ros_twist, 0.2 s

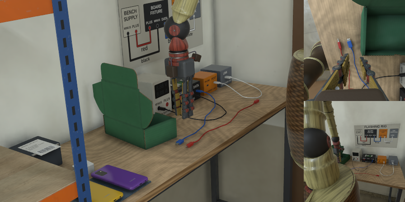R 388 369 102, 0 -2 -100, 96 27 0, 30. Camera -880 1121 617, 85 -43 -31, -47 -88 -7

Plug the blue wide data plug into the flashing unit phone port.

twist: {linear: {x: -0.067, y: 0.071, z: -0.142}, angular: {x: 0.03, y: -0.02, z: 0.64}}
gripper: {position: 0.030}
